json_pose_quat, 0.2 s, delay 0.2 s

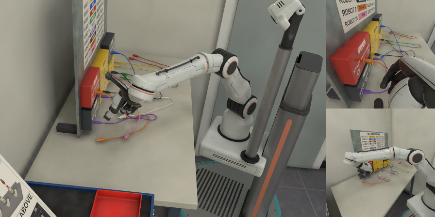R 495 514 139, 49 19 -85, 25 -97 -7, 14, tips 24 42 155, 25 92 157, 9 62 105, -14 57 94, -30 56 84. Base. Camera -102 1474 918, 30 -78 -55, -90 -42 11
{"arm": {"position": [0.495, 0.514, 0.139], "rotation": [0.066, -0.955, -0.114, -0.265], "gripper": 0.014, "thumb": [0.024, 0.042, 0.155], "index": [0.025, 0.092, 0.157], "middle": [0.009, 0.062, 0.105], "ring": [-0.014, 0.057, 0.094], "little": [-0.030, 0.056, 0.084]}, "base": [0.000, 0.000, 0.000]}

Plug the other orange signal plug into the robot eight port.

{"arm": {"position": [0.493, 0.536, 0.049], "rotation": [0.033, -0.951, -0.112, -0.285], "middle": [0.009, 0.062, 0.104], "ring": [-0.014, 0.057, 0.093], "little": [-0.030, 0.055, 0.083]}}
